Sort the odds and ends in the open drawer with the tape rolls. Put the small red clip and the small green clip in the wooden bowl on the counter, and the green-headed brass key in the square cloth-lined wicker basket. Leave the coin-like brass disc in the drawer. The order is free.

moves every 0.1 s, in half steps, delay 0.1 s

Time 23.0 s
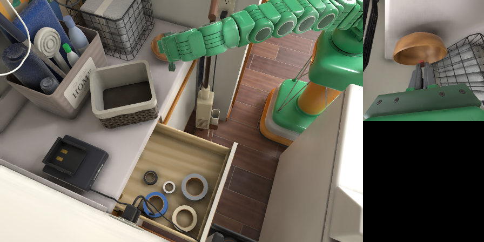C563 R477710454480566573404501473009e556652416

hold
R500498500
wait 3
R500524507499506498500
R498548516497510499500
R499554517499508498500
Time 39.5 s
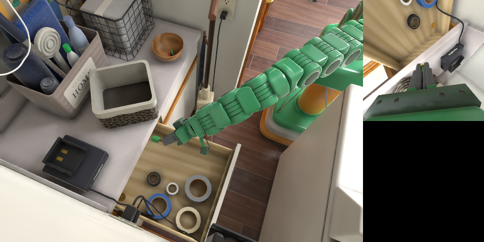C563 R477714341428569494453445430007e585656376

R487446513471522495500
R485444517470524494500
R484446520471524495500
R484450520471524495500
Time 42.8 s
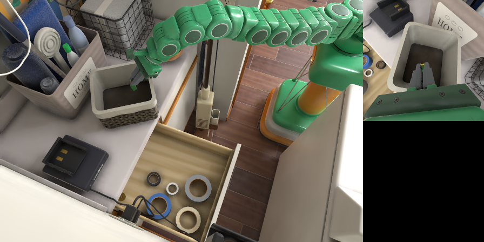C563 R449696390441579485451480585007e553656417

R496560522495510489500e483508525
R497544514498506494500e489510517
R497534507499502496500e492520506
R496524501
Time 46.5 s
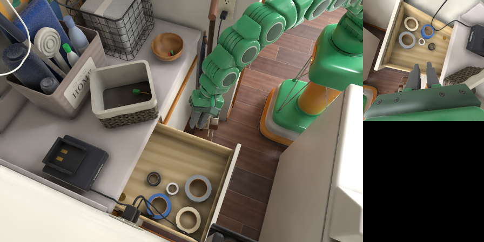C563 R510697343472590466407466485019e583618401

R572538464514468496500
R569538464514468496500
R568540462517466496500
R568542462517466496500
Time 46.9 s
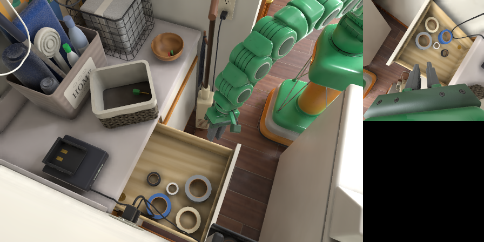C563 R525705335483594471413472459019e588621393

R568546465517468496500
R565550464515466497500
R561554465515466497500
R558560469517468496500
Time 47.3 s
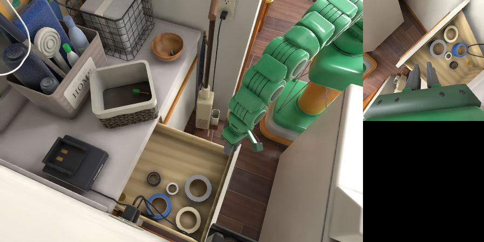C563 R539715327491597479426479436019e592627383

R557566470517468496500
R549570470515466497500
R539578469514466496500
R524592475514468496500
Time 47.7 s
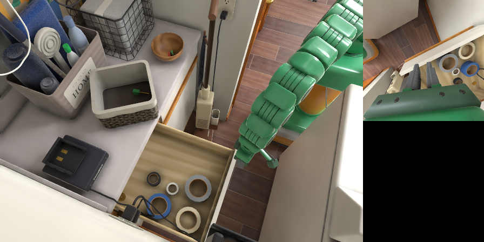C563 R551730320497599490445490417019e594640373

R505596482512474497500e480592466
R487594492509480499500
R480580499507488500500
R485564503504492499500
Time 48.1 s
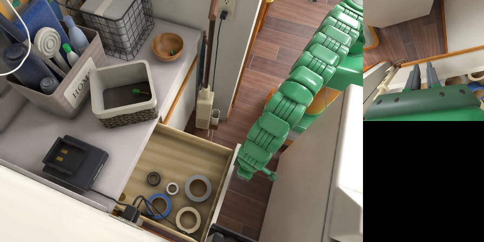C563 R550752317500600499461499408019e589660367

R491546504
R495534503
R496520501
R491508504
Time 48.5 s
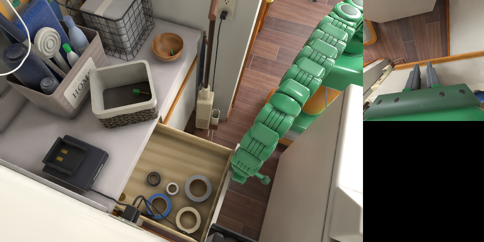C563 R549760317501600500462500407019e587667367

R484500506
R483498507
R484498506
R486500507
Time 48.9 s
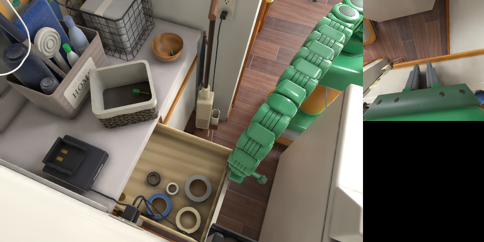C563 R546761318500600500462500407019e585668368

R487500506
R489500505
R492500506
hold
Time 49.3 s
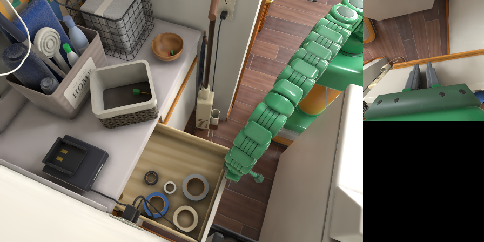C563 R544761319500600500462500407019e583669369

hold
hold
R503488501
R506472498
R511458495
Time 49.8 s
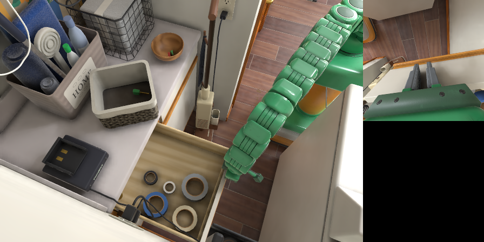C563 R544759319500600500462500407019e584667369

R514444493500500500516
R511422495
R504406499500500500531
R501400502
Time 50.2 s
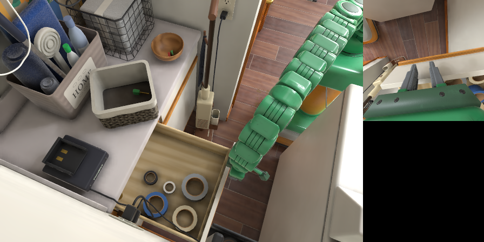C563 R546744318500600499462499407042e587655370

R500398500502500499521
R499410498
R500428500
R498460501
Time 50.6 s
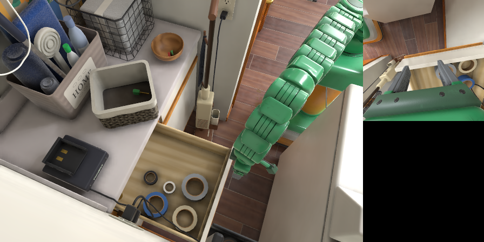C563 R546724318500600500462500407070e588646371

R498488501
hold
hold
hold
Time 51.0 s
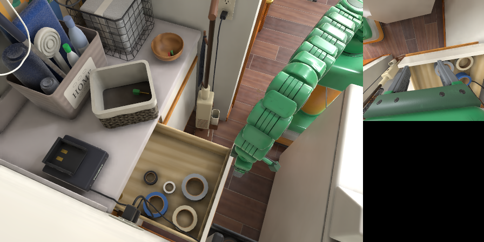C563 R546721318500600500462500407070e588646371

R500498500
R500496500
hold
hold
hold
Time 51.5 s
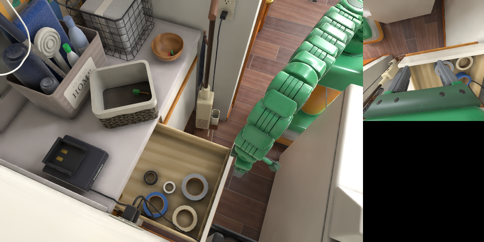C563 R546721318500600500462500407070e588646371

hold
hold
hold
hold
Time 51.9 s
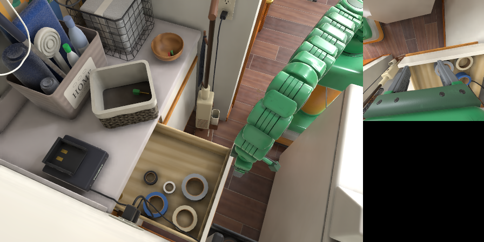C563 R546721318500600500462500407070e588646371

hold
hold
hold
hold
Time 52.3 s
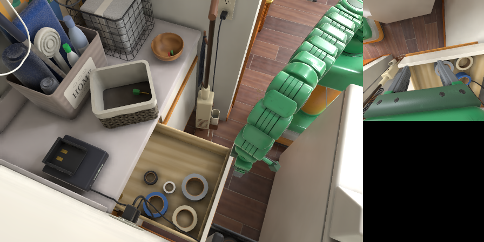C563 R546721318500600500462500407070e588646371

done
